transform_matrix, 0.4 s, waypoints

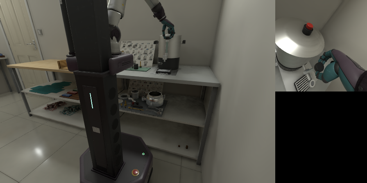R 559 -229 1067, -1 1 -100, 53 -85 -1, 32, tips 15 24 124, 24 70 125, 6 70 125, -10 40 64, -22 39 58. Base. Camera -598 -419 1044, 86 35 -37, 37 -93 -2
matrix: 0.847 0.531 -0.006 0.559 0.531 -0.847 0.009 -0.229 0.000 -0.011 -1.000 1.067; gripper: 0.032; thumb: 0.015 0.024 0.124; index: 0.024 0.070 0.125; middle: 0.006 0.070 0.125; ring: -0.010 0.040 0.064; little: -0.022 0.039 0.058
base: 0.000 0.000 0.000

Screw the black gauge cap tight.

matrix: 0.985 0.170 0.005 0.560 0.170 -0.985 0.005 -0.228 0.006 -0.004 -1.000 1.068; gripper: 0.012; thumb: 0.016 0.042 0.120; index: 0.023 0.062 0.124; middle: 0.006 0.062 0.122; ring: -0.010 0.040 0.061; little: -0.021 0.040 0.056
